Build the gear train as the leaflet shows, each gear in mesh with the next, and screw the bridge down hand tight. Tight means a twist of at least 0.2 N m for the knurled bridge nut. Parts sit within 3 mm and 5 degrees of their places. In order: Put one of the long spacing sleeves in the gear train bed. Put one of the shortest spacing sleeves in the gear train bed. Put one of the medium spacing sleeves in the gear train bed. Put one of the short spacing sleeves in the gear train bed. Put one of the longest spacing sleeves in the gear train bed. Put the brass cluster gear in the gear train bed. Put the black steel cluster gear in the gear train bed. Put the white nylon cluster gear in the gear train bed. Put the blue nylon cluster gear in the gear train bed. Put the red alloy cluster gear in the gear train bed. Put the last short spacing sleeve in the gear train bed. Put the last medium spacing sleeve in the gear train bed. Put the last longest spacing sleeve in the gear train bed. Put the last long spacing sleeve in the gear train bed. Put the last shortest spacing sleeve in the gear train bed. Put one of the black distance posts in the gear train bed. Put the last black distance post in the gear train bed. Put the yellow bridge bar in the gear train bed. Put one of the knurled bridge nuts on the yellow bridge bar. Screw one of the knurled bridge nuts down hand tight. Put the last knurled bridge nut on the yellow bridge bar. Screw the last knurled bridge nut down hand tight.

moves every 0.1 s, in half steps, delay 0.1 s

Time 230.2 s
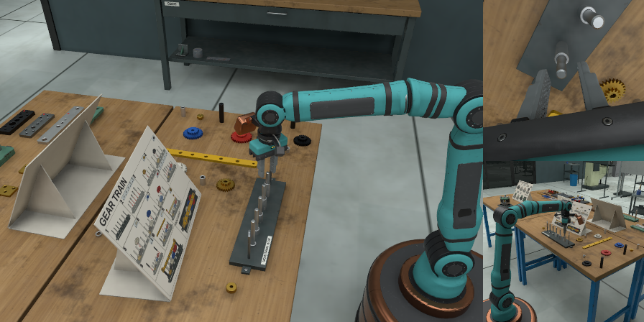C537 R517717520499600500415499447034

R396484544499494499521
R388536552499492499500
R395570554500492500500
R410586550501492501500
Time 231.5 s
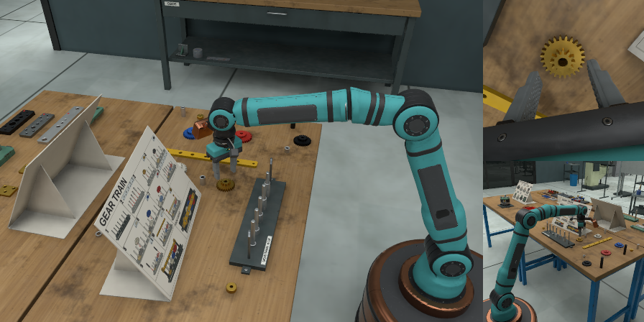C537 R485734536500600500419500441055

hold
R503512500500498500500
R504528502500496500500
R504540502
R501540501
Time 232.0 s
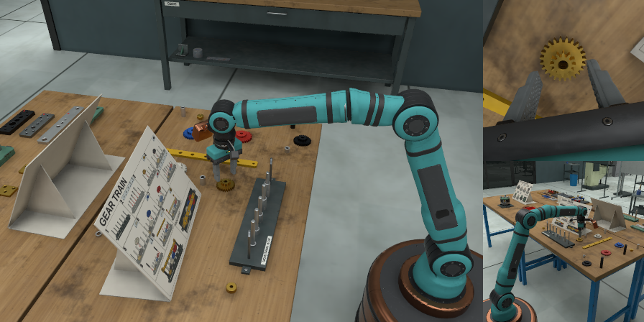C537 R485738536500600500420500439055

R503534500
R501528501
R503516500
hold
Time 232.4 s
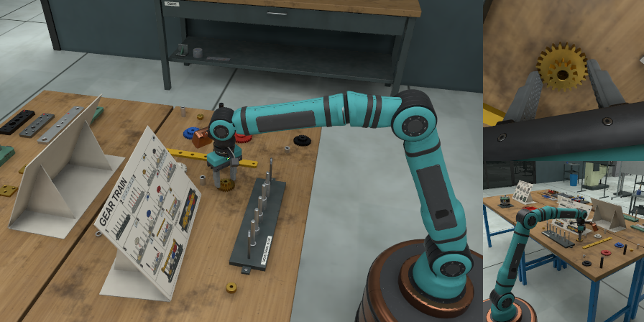C537 R485744536500600500420500439055

hold
R503496500499500501470
hold
hold
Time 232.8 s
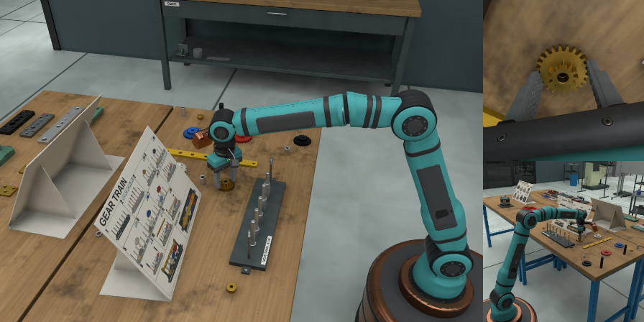C537 R485744536500600500420500439033

hold
R501498501
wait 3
R504470496
R508440485
R515412454
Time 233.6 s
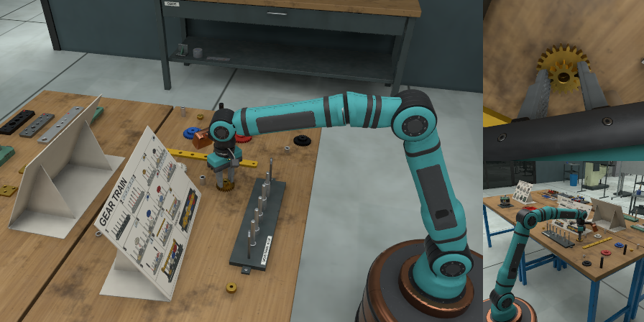C537 R485743535500600499420500439033

R523402422500502500500
R530406394
R534412381500504500500
R538418376500506500500
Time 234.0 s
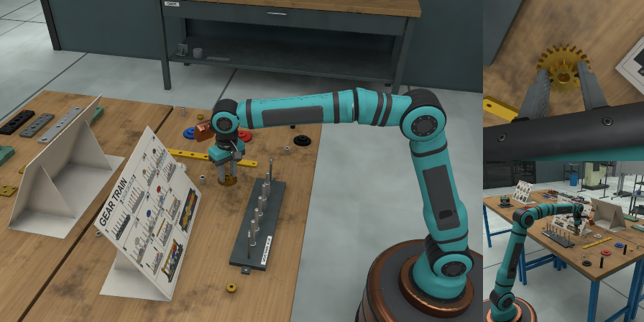C537 R489727522500600500420500440033

R539424371500506500500
R542428369500506500500
R544434367499506499500
R546444365497506500500
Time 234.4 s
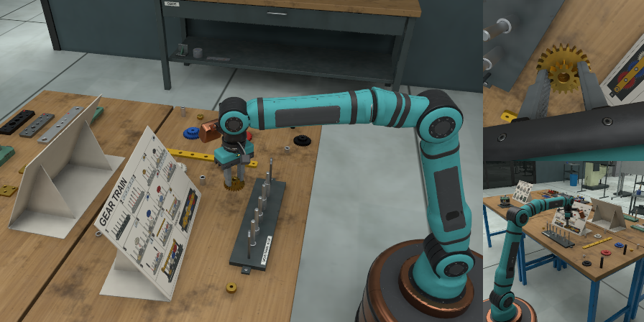C537 R495715500499600501418500443033

R546454365497506500500
R546474367
R545492377500504500500
R538512402
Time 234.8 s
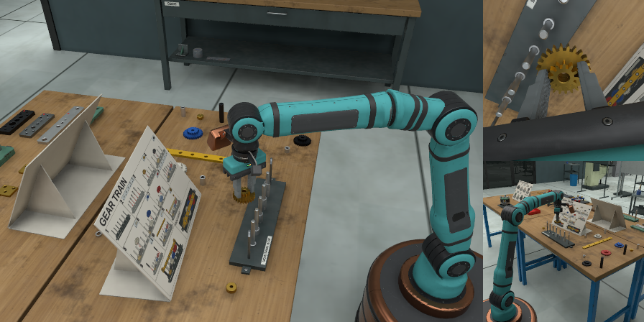C537 R503708477499600500416499446033

R530522429
R516518461499502499500
hold
R503500497
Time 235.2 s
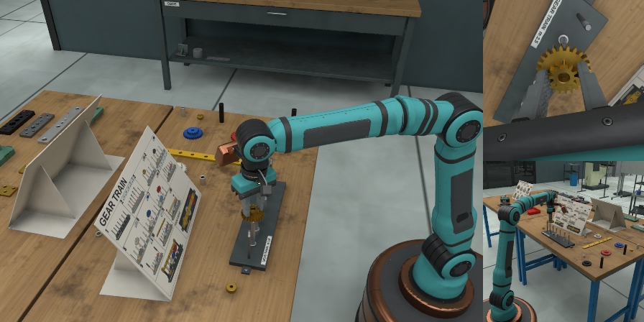C537 R507712465500600500415500447033

hold
hold
R503506500
R504514499
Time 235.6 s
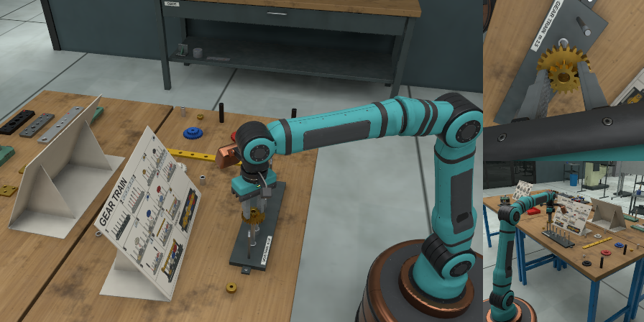C537 R507712465500600500415500447033

R504518499
R503516500
R504514502
R503520503
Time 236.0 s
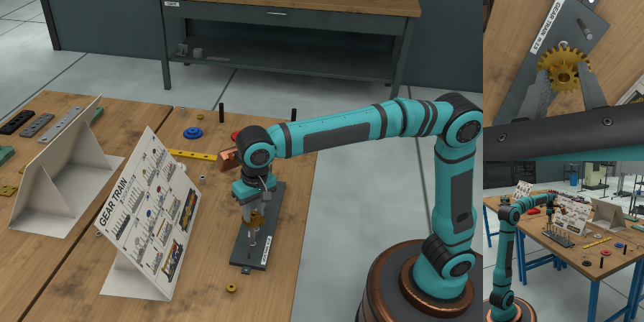C537 R507716465500600500415500447033

R504532502
R503546500499500501500
R503560500
R503566500
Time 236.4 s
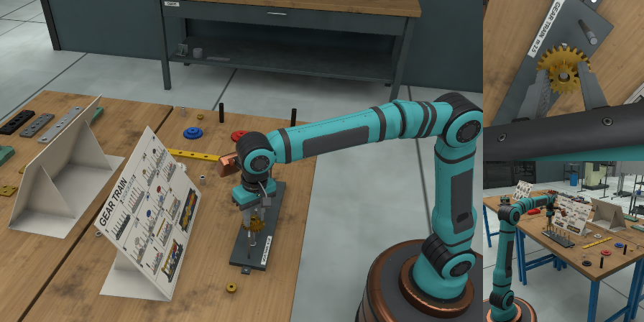C537 R507722465500600500415500447033

R503568500
R503562500
R503550500
R503536500500500500516
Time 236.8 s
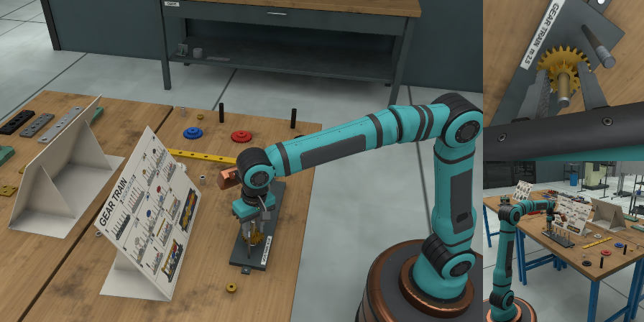C537 R507734465500600500415499447033

R503520500
hold
hold
hold
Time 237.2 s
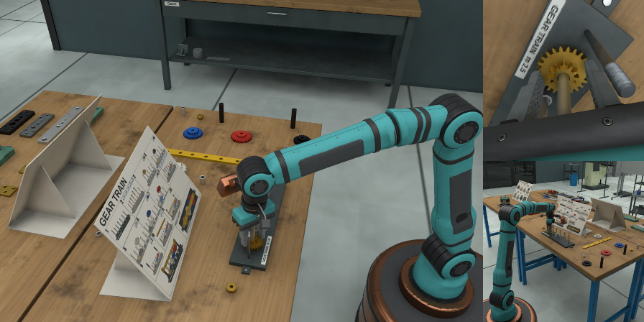C537 R507738465500600500415500447049

hold
R503468500
R503440500
R503416500
R504408504
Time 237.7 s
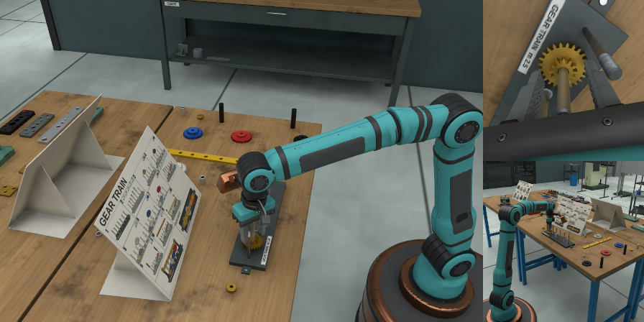C537 R507731465500600500415499447049

R508400512
R516392529
R537406567500496500500
R555430607500494500511
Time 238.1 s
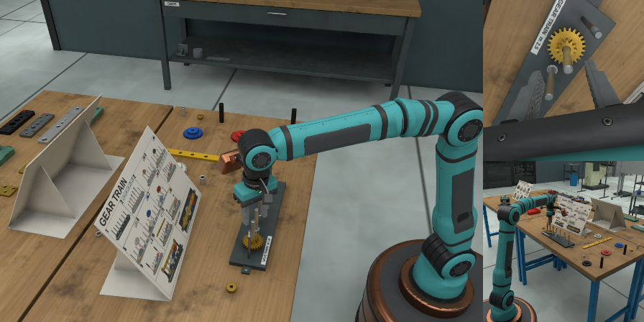C537 R509714469500600500415499447049

R570462637500494500500
R575484649500494500500
R575500652500492500500
R573510653501490501500
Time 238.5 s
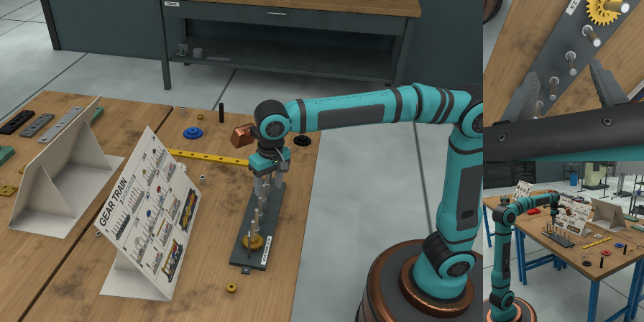C537 R521710493500600499418499443060

R570516656503490500500
R569520654503492500500
R566526654501492499500
R566530654501490499500
